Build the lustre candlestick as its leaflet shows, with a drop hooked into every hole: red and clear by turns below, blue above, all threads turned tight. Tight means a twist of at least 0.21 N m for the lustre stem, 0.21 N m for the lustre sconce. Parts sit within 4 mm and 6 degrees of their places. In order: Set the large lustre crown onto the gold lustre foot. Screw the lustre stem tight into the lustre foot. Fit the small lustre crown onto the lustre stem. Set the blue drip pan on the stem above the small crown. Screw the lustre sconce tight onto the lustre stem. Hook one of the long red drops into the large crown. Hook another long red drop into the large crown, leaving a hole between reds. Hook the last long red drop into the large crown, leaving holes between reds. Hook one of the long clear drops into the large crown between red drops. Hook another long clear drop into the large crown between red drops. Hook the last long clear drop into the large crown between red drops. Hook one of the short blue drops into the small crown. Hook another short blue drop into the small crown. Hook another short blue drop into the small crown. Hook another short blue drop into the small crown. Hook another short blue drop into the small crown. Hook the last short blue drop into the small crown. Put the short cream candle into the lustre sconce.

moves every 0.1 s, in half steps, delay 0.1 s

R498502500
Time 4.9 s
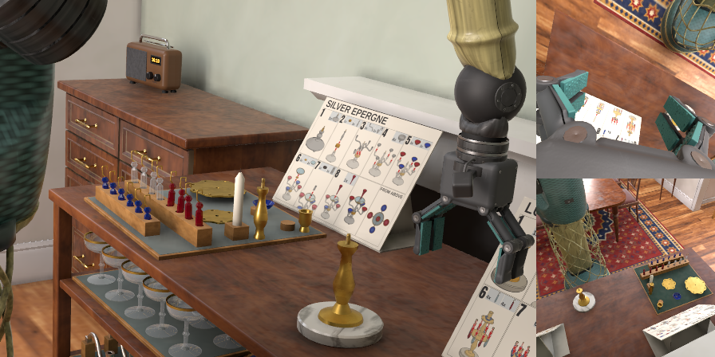C515 R574598526500600500430500572112e531430513

B500500502
B500500507
R500500502 B500500515
B500500523
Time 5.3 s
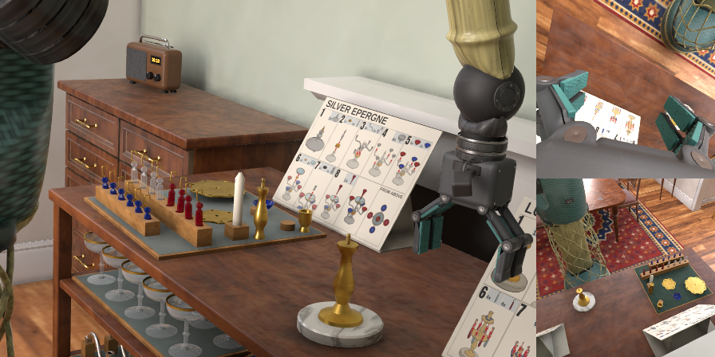C515 R574598530500600501429500570112e532430516

R498502504 B500500530
R498502504 B500500537
B500500544
B500500551
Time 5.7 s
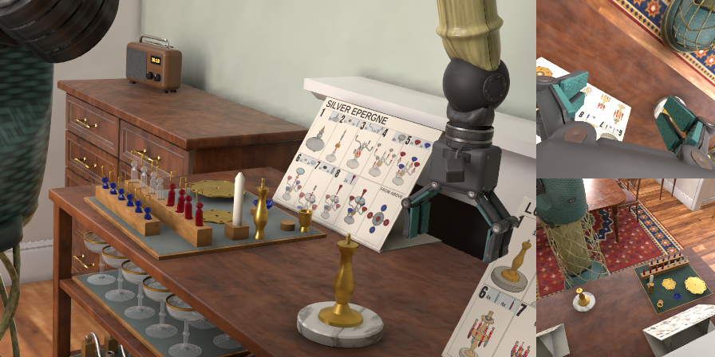C515 R573598551500600501421500562112e532430533

B500500556
R498500504 B500500562
B500500567
B500500571
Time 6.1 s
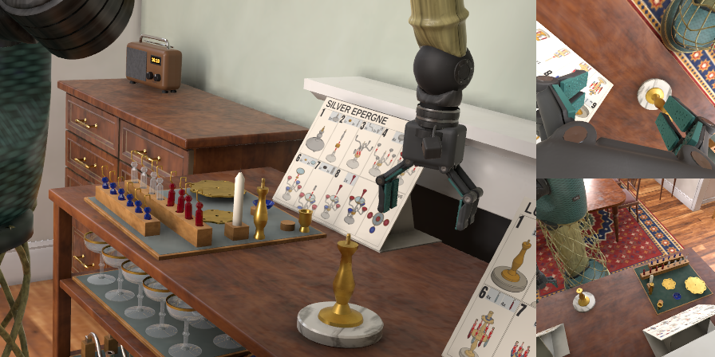C515 R566598585500600500411500546112e530430560

B500500575
B500500578
R496502500 B500500580
B500500582
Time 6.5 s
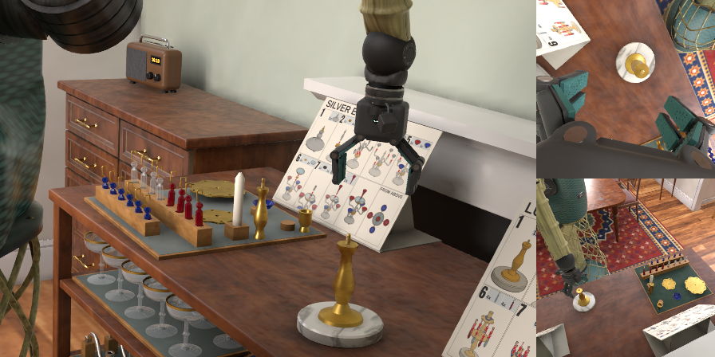C515 R549598626500600500403500524112e519430593

B500500583
R498500500 B500500583
B500500583
B500500582
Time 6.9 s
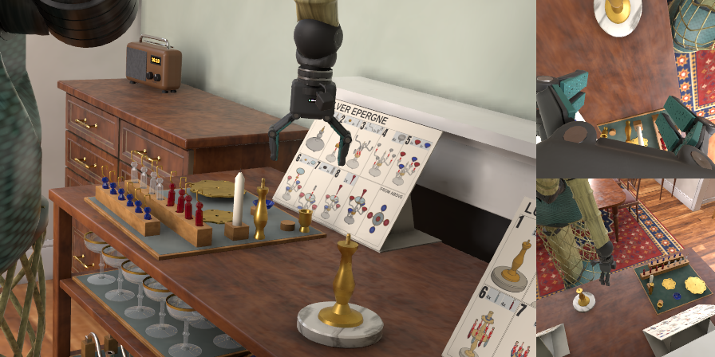C515 R519598664500600500400500499112e499430624

B500500580
B500500577
B500500575
B500500571
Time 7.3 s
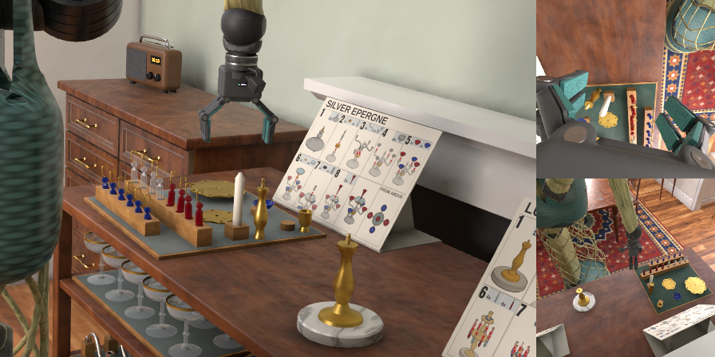C515 R484598692500600500403500475112e474430648

B500500566
B500500561
B500500556
R502502498 B500500550
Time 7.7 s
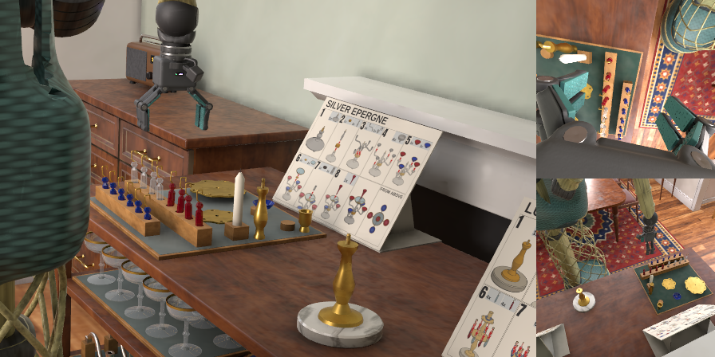C515 R452598707500600500409500457112e450430663

B500500543
B500500536
B500500529
R502500498 B500500522
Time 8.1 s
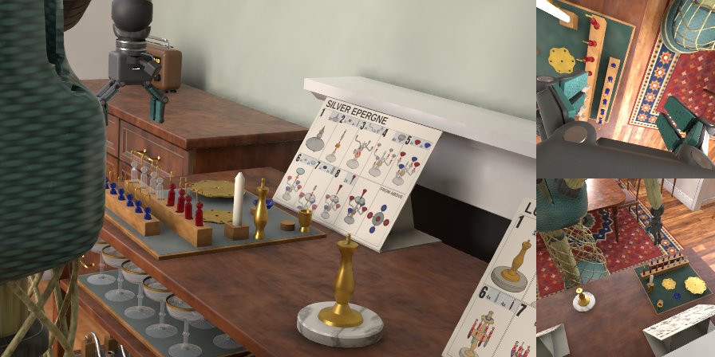C515 R432598713500600500415500447112e435430669

B500500515
R502502498 B500500507
B502500502
B508500500
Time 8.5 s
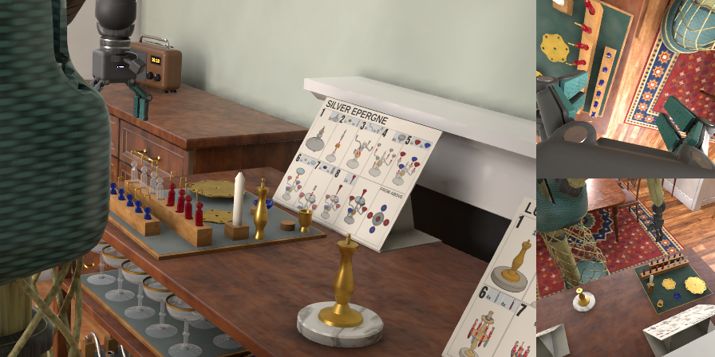C515 R427598715500600500417500445112e431430671

B515500499
B522500499
B529500499
R498502502 B536500499
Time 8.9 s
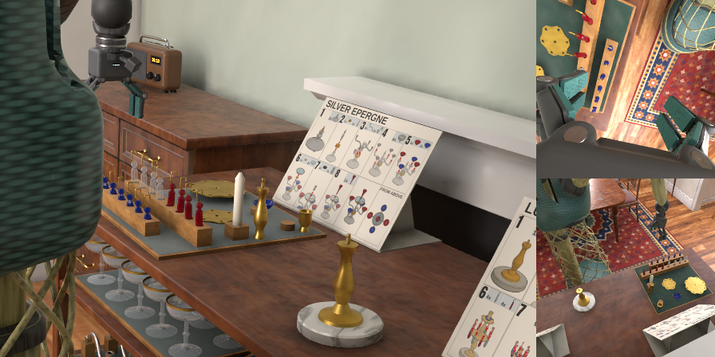C515 R422598722500600501416500445112e426430678

B542500500
B548500500
B553500499
B557500499
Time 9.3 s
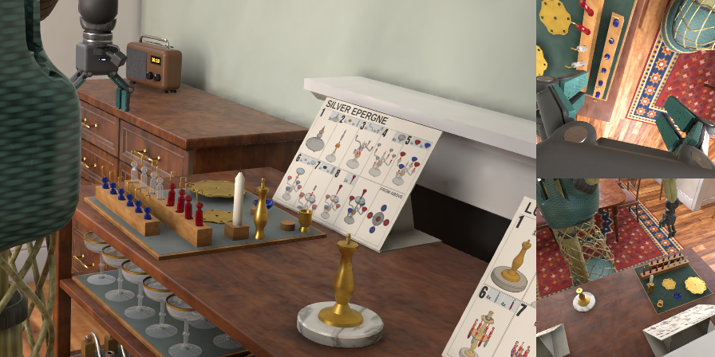C515 R411598740500600501416500445112e415430695

B560500500
B563500500
B565500500
B567500500
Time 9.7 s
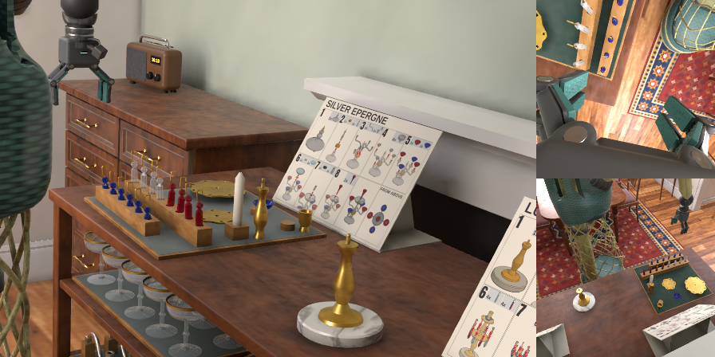C515 R396598762500600500416500445112e401430718

B567500500
B566500499
B565500499
B564500500
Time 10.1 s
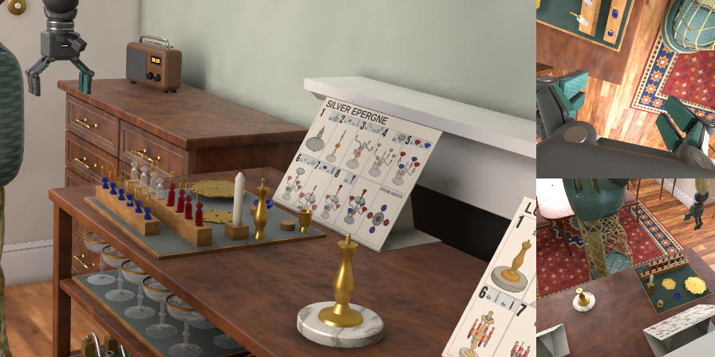C515 R381598787500600500416500445112e385430742

B561500500
B557500500
B552500500
B547500499
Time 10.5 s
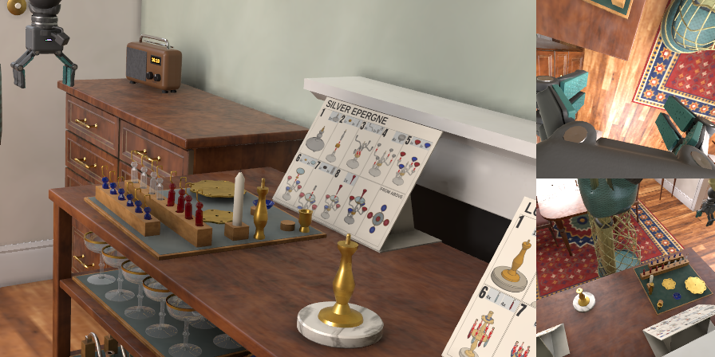C515 R367598808500600500416500445112e371430763

B542500499
B536500500
B529500500
B522500500
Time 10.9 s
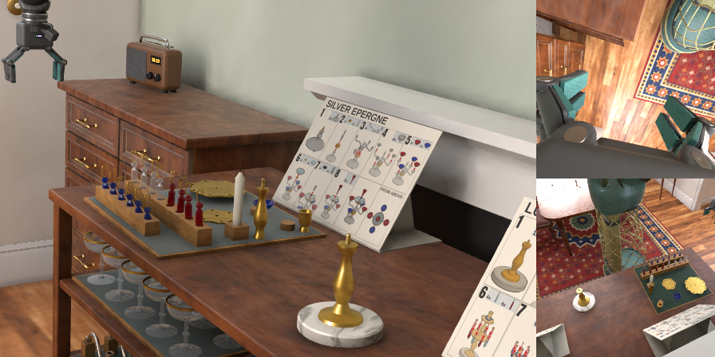C515 R358598822500600500416500445112e363430777

B515500500
B507500500
B502500498
B500500493
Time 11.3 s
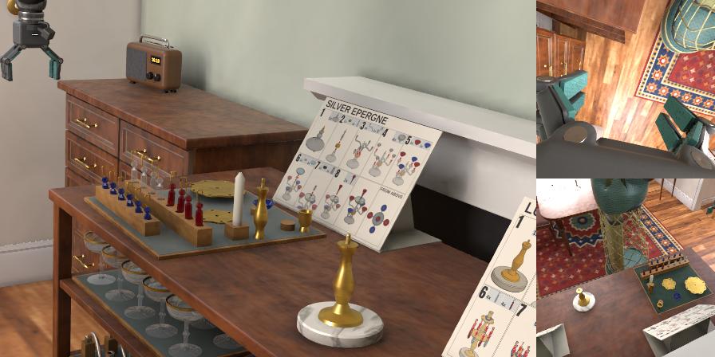C515 R357598825500600500416500446112e361430780

B499500485
B499500477
R504502498 B500500470
B500500463
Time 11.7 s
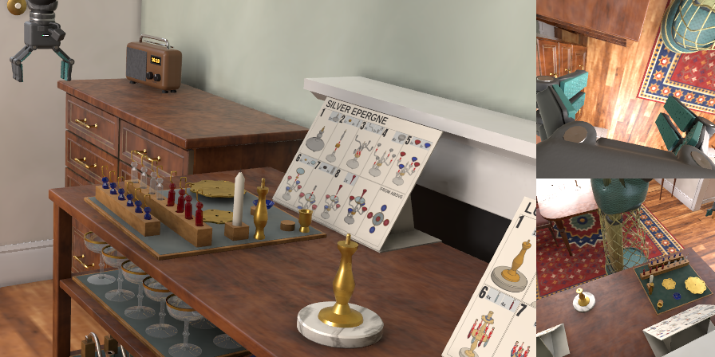C515 R369598821500600500413500451112e370430777

B500500456
B500500449
B500500443
R502502498 B500500438
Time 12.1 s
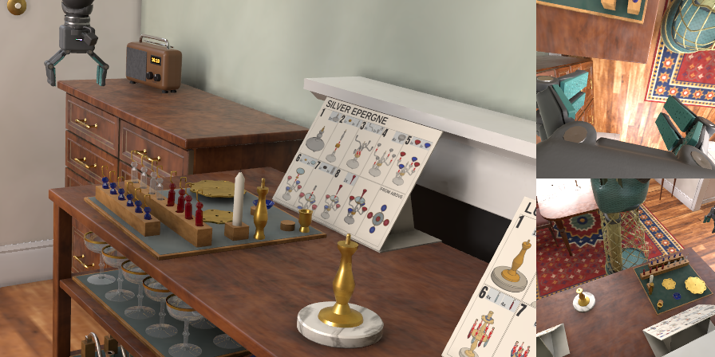C515 R395598811500600500406500465112e390430767

B500500434
B500500429
B500500425
R500500498 B500500422
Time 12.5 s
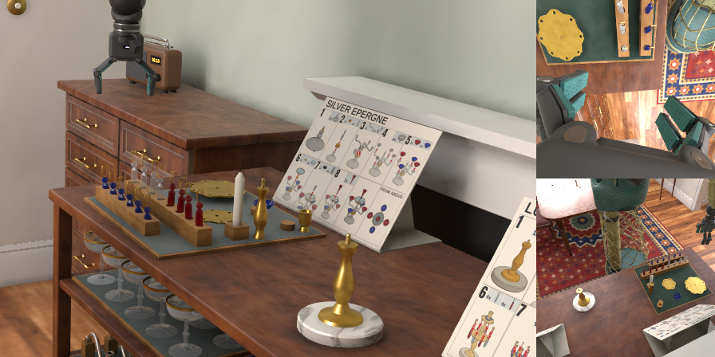C515 R430598790500600500401500486112e415430748

B500500420
B500500418
B500500417
B500500417
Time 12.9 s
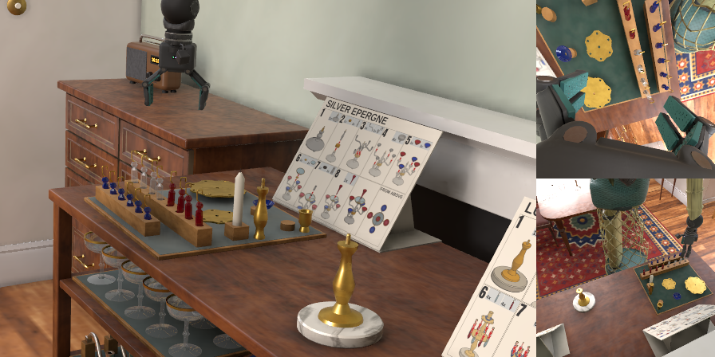C515 R463598756500600500401500511112e438430720

B500500417
B500500418
B500500420
B500500423
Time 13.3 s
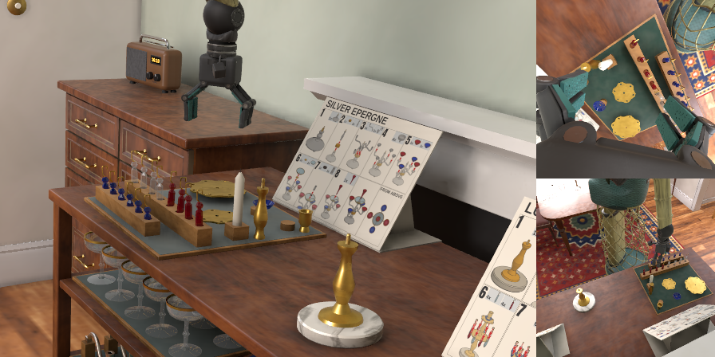C515 R487598716500600501406500535112e454430686

B500500427
B500500430
B500500434
R498500502 B500500440
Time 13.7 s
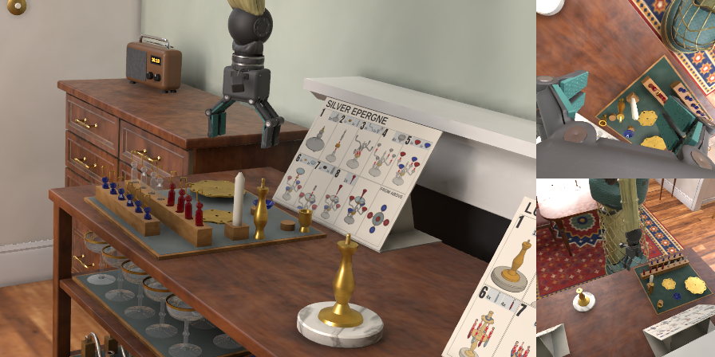C515 R499598677500600501416500554112e460430655

B500500446
B500500451
R498502502 B500500458
R498502502 B500500465
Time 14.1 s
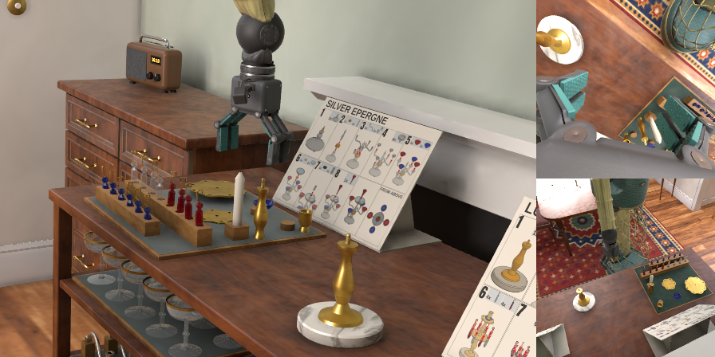C515 R502598649500600501425500566112e460430633

R498502504 B500500472
B500500479
B500500487
R498500504 B500500494
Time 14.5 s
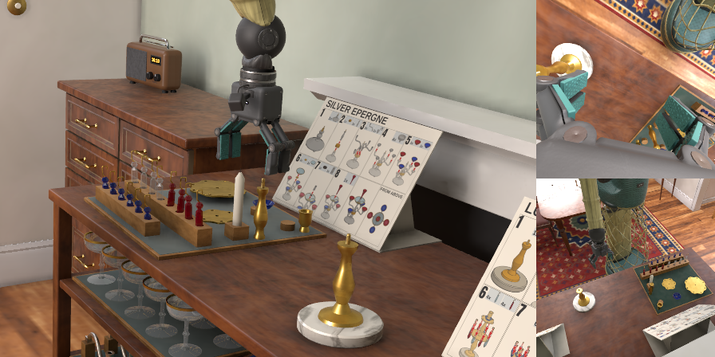C515 R502598637500600501430500571112e460430624

hold
hold
hold
R500502500
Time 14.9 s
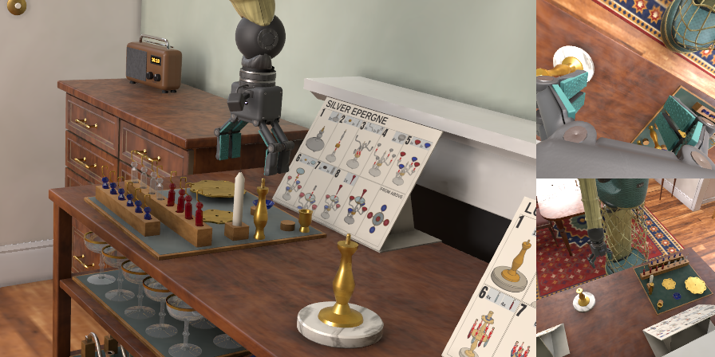C515 R502598637500600500430500571112e459430624

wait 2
R501502512502502496460
R501502524504506494460
R502502548505510488460
R505502570509514482460
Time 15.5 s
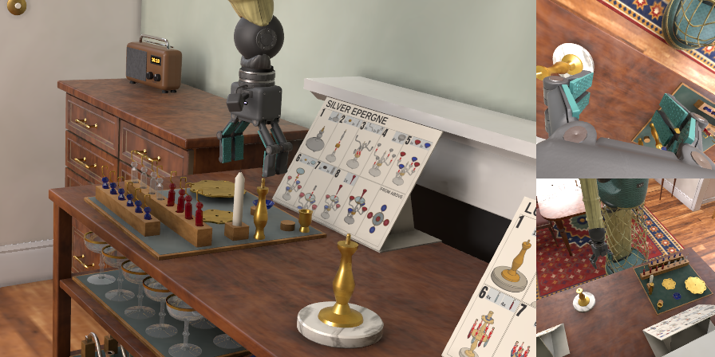C515 R503598641504600502432501573078e459430628

R508504590515516479471
R509504604519516477500
R509504610523516477500
R509504614525514479500
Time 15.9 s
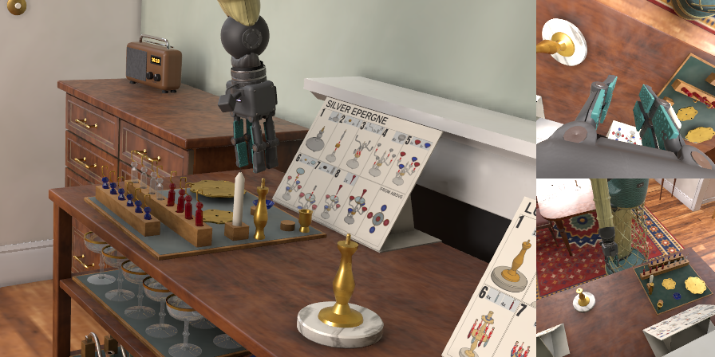C515 R505598661520597512442502581040e458431638

R511502616527514481500
R511502614529514481500
R509504614531514483500
R507504614531516485500
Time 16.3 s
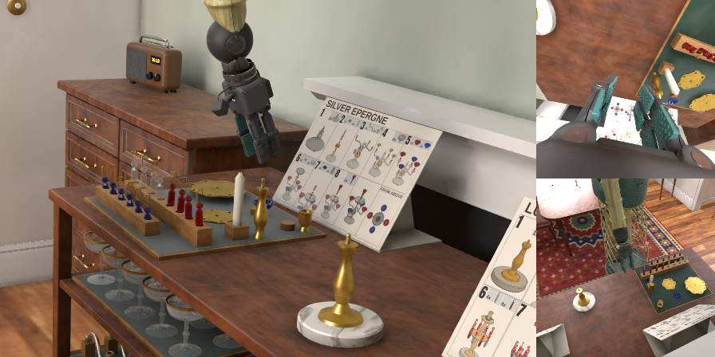C515 R507599686536589527451494587040e461436643

R505506612531518487500
R499506612531520487500
R493508610531524489500
R487510607534526490500
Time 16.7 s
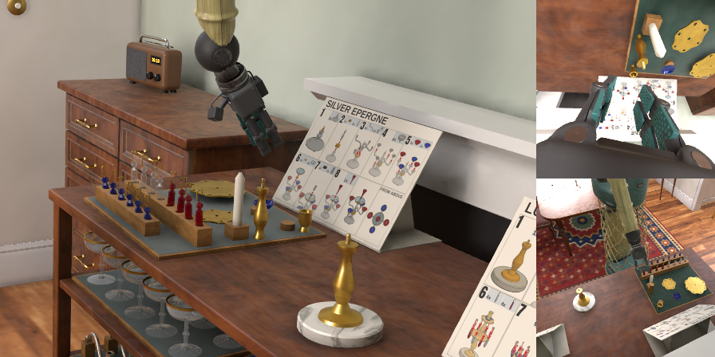C515 R508600710549578539463478590040e466445651

R479512605534532494500
R473514601534536496500
R465516600534538498500
R459518598534538498500
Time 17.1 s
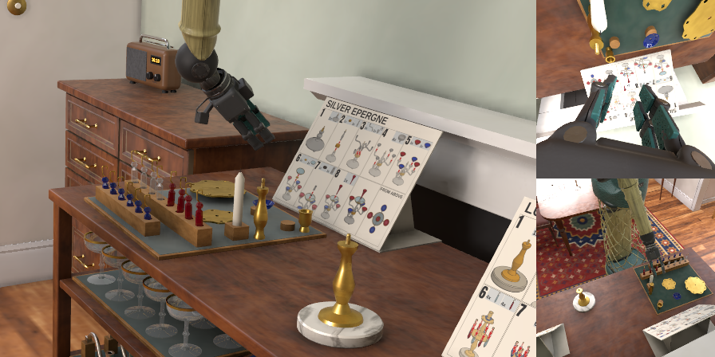C515 R503602732562566542484457589040e468457664

R450520592532538499500
R444524589532538499500
R438526587534536498500
R434526587534536498500
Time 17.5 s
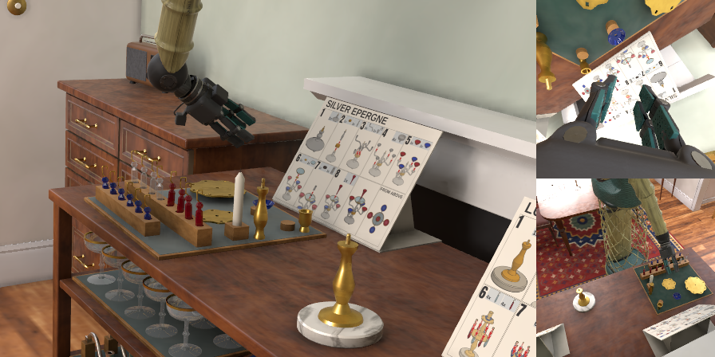C515 R492607753574556537509437577040e466472681

R432526585534538496500
R432526583534538494500
R432528581536538494500
R434528581536540492500
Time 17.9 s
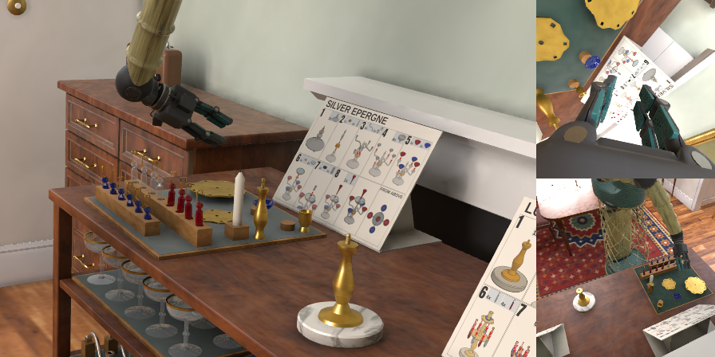C515 R478612771585545527526419553040e459490700

R435528575538542490500
R439530571537544486500
R443538567535546482500
R445550561533544480500
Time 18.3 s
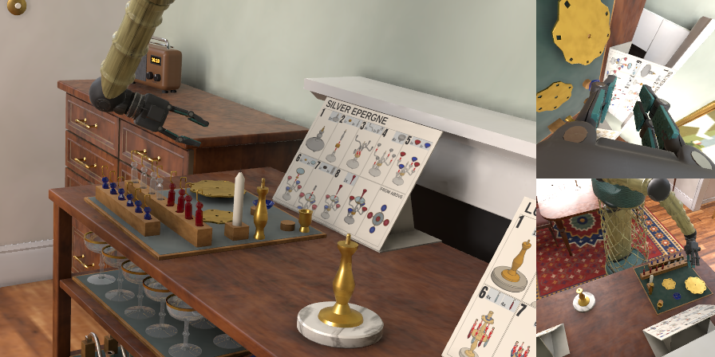C515 R464618787594533507531407518040e446513717

R452564552523530483500
R462574542512516489500
R475572527506506494500
R487566515
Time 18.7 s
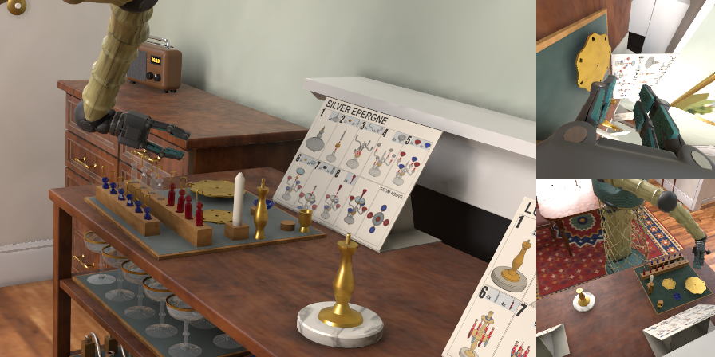C515 R454632798597523491523403498040e430536726

R496548508
R500530504
R502514500500498500500
hold
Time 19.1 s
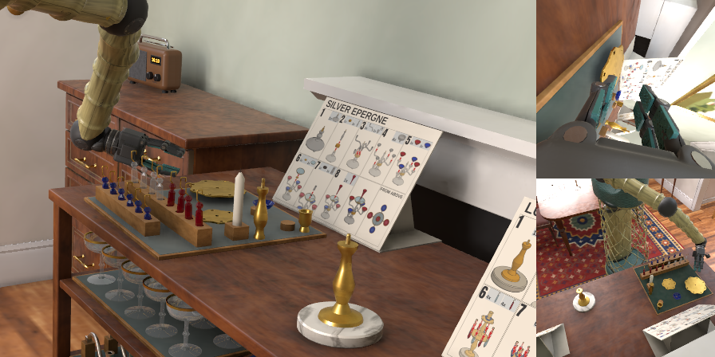C515 R453641800597522491522403498040e427543727

hold
hold
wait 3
R502502500
hold
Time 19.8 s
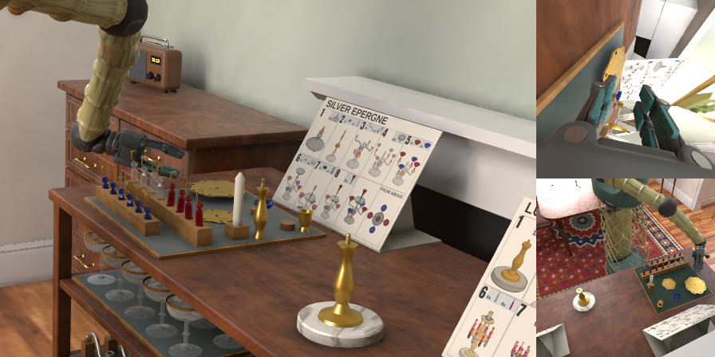C515 R453641799597522491522403498040e428543727

hold
hold
R506522500
R512540499
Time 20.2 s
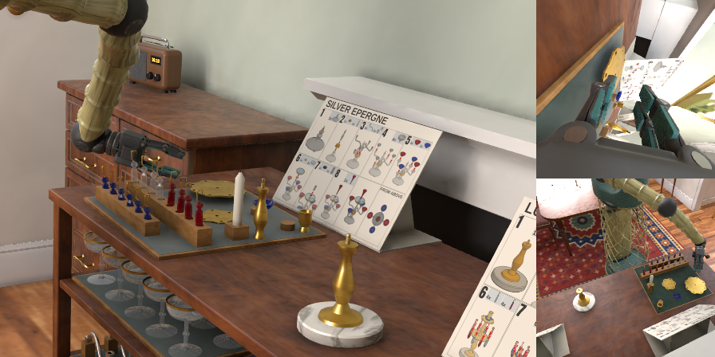C515 R454642799597522491522403498040e427544727

R512544499
R510538502
R512526499
R516514497
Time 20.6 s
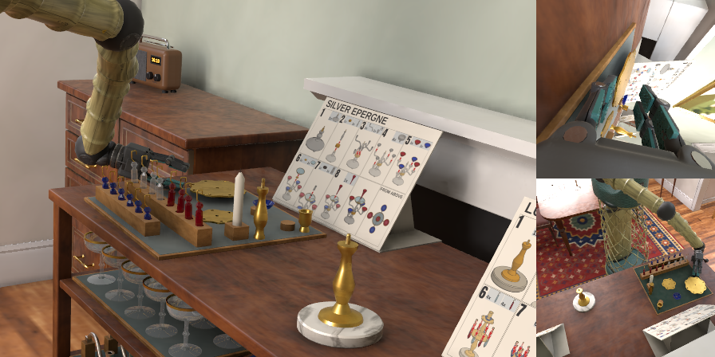C515 R457650799597522491522403498040e425551726

R522506499
R526504499
R526502499
R526500497
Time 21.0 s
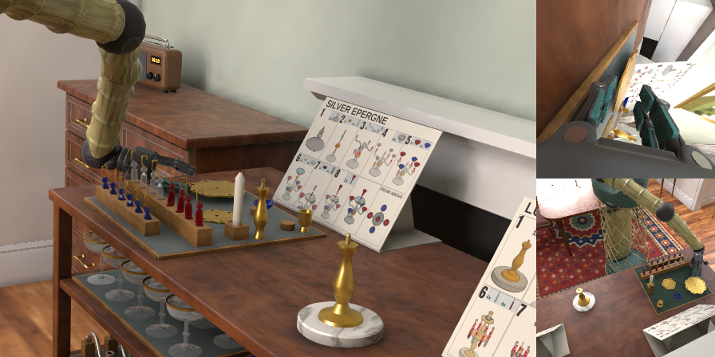C515 R462651799597522491522403498040e427552725

R526500497
R524502497
R520502499
R514502499
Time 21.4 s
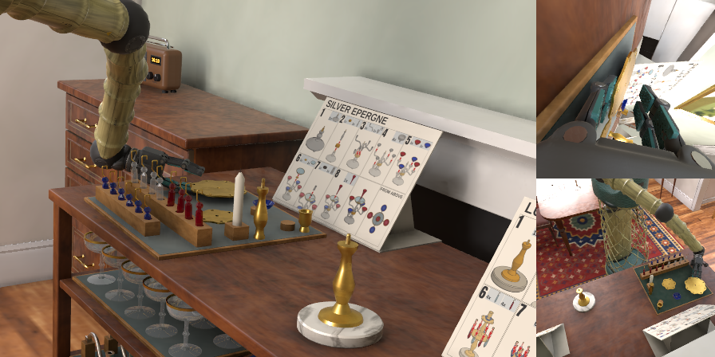C515 R467651798597523491522403498040e430551724

hold
R502502500
R500502500500500500460
hold
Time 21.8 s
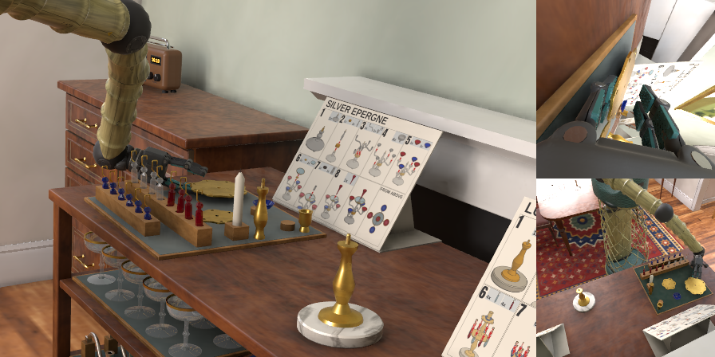C515 R468651798597523491522403498040e430551723

hold
hold
hold
hold
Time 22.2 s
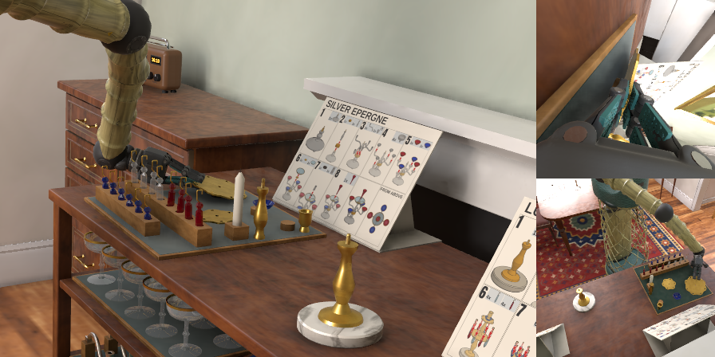C515 R468651798597523491522403498004e430551723

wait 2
R500492500
R502482498
R502462496
R504444490500500496500
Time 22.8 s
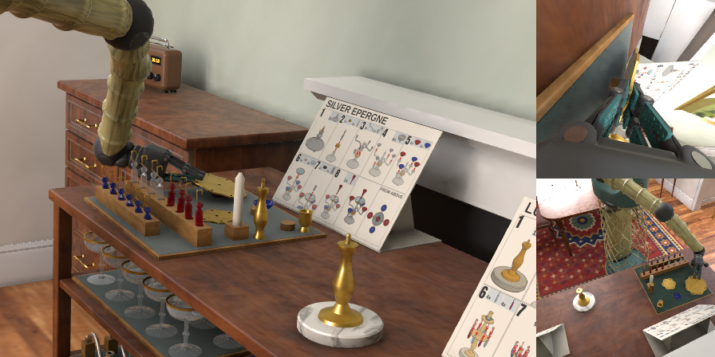C515 R468647798597524492524403498004e432547723

R509426484
R511420475500502494500
R516416465500502492500
R520418457500500490500
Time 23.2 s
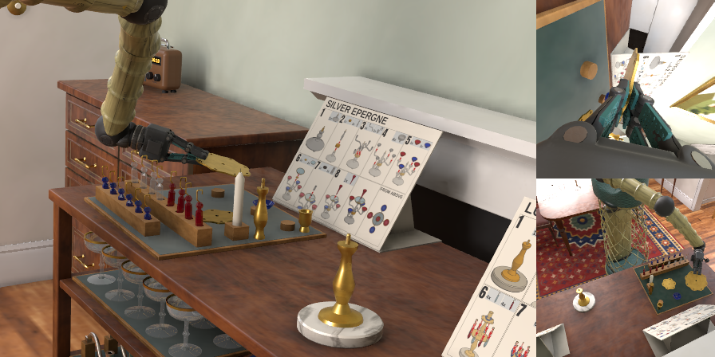C515 R471630793597521492521402498004e440531721

R524420451500502490500
R524424447498502490500
R524428447498502490500e521414481
R524434451500502490500e504408490
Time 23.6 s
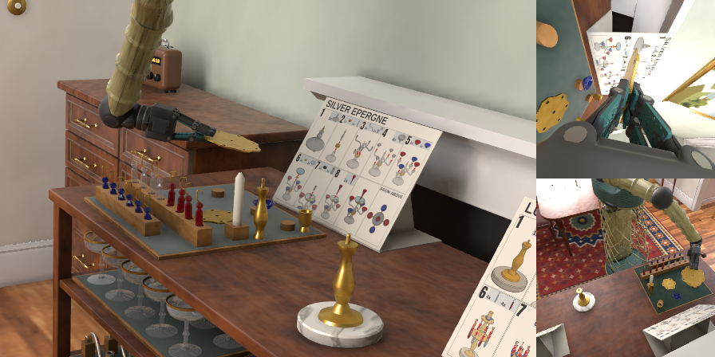C515 R476614781598516492516401499004e448513716

R520442457500502490500e500424492
R512454465e494438496
R509470478500502494500e484452505
R506482490e480464509
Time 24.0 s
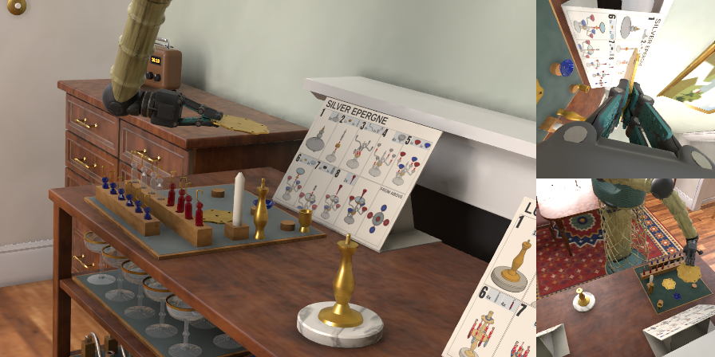C515 R479604774599512491512401499004e447500715

R502492496e488478505
hold
R500500498
hold
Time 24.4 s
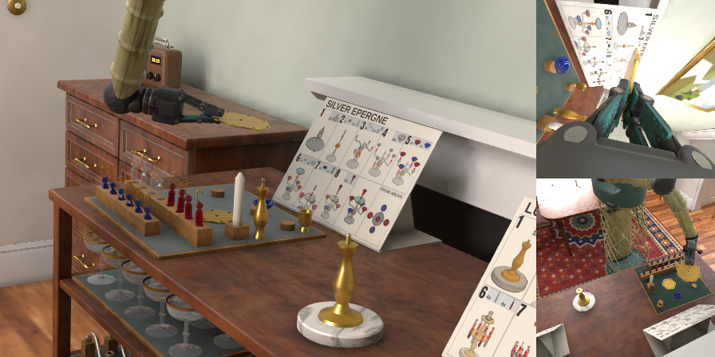C515 R479603773599512491511401499004e445498715

R500500500500500496500
R498500500
B500500499
B500500489
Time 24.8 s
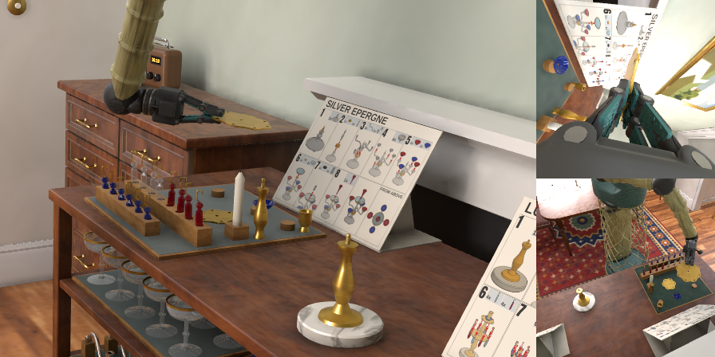C515 R479603773599511491511401499004e445499715

B500500473
R504500494 B500500456
B500500445
B500500440
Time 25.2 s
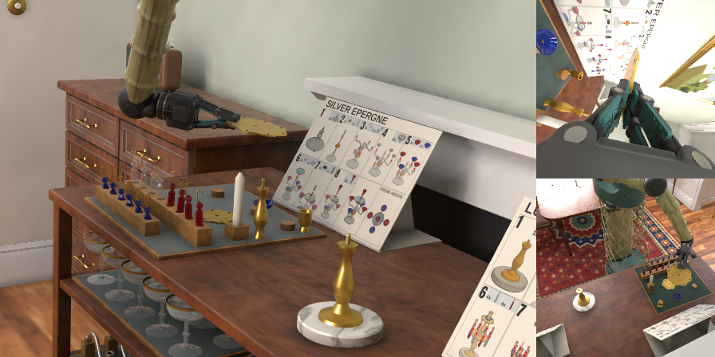C515 R494603752597511479510401498004e453499699

R500498498 B500500442
R498498500 B500500452
R496500502 B500500467
B500500485
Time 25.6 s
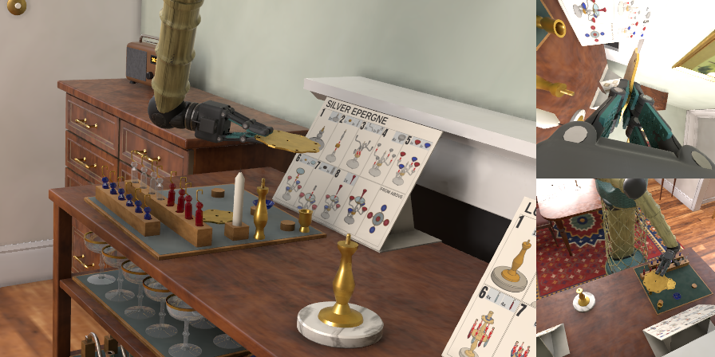C515 R508603725593511465510401496004e460498678

R496500508
hold
hold
hold
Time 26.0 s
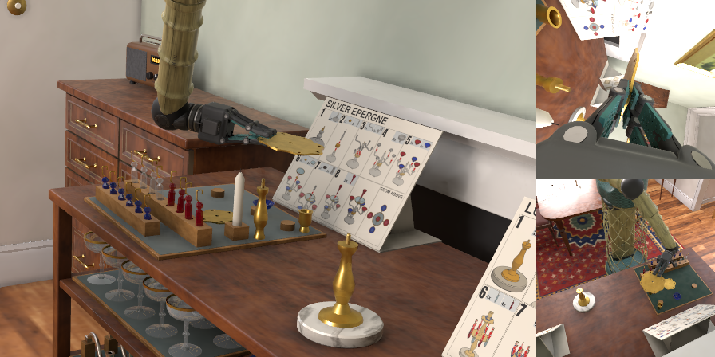C515 R508603725593511465510401496004e460499678

hold
hold
hold
R500492496
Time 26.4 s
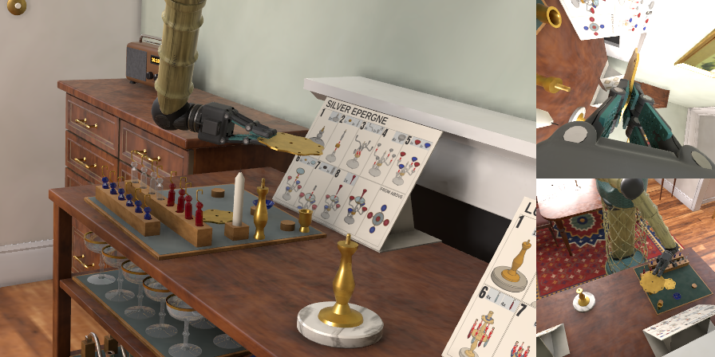C515 R508603725593511465510401496004e460499678

R501482488
R505472474500502498500
R510468457498504496500e495448488
R517474435498506494500e490442492
